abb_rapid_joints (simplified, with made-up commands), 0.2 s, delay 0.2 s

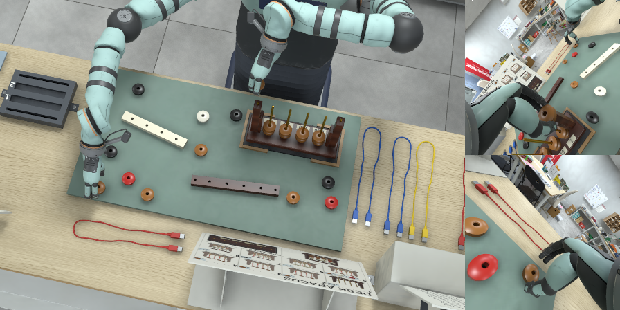R joints 97 65 -76 49 108 -63 26, 743 -415 898, 0 0 -100, 100 -4 0, 49, tips 13 8 105, 18 70 105, 4 70 106. L joints 140 44 -80 108 120 -99 117, 455 -52 1065, 1 0 -100, -98 19 -1, 27, tips 13 -18 104, 18 -58 105, 3 -58 105. Torso joints 132. Base. Camera 1327 0 2583, -40 -5 -92, -18 98 3
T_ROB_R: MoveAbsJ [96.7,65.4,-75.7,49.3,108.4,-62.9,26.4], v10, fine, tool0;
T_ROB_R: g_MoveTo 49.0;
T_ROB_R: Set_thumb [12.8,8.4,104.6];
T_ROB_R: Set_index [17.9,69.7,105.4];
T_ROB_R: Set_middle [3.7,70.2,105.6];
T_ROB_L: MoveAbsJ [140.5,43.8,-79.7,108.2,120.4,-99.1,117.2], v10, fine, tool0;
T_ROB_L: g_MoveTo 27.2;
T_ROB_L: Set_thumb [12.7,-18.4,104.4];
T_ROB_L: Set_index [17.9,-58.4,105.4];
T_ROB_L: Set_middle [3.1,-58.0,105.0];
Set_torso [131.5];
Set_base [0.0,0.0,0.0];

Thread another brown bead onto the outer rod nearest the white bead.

T_ROB_R: MoveAbsJ [96.8,65.6,-75.7,49.5,108.4,-63.0,26.5], v10, fine, tool0;
T_ROB_R: g_MoveTo 49.6;
T_ROB_R: Set_thumb [13.0,7.9,104.6];
T_ROB_R: Set_index [17.8,70.4,105.4];
T_ROB_R: Set_middle [3.7,70.3,105.6];
T_ROB_L: MoveAbsJ [134.9,59.6,-77.8,115.2,120.3,-99.4,108.4], v400, fine, tool0;
T_ROB_L: g_MoveTo 12.8;
T_ROB_L: Set_thumb [13.8,-34.2,100.5];
T_ROB_L: Set_index [17.2,-47.7,102.6];
T_ROB_L: Set_middle [3.5,-53.5,103.3];
Set_torso [130.6];
